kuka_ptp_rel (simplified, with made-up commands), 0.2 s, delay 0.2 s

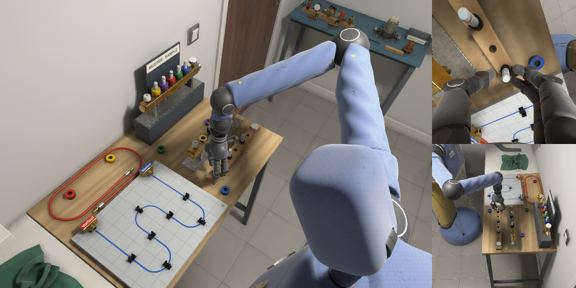R joints 111 50 -125 123 -67 1 -1, 620 -304 67, -1 -1 -100, -94 34 1, 33, tips 0 -28 177, 15 27 178, -15 27 178. Torso joints 736. Camera 85 301 1118, 45 -49 -75, -67 -74 9

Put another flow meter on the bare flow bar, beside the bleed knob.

PTP_REL {A1 -0.40, A2 -0.12, A3 -0.06, A4 -0.22, A5 0.23, A6 -0.30, A7 -0.10}
GRIP(32.5)
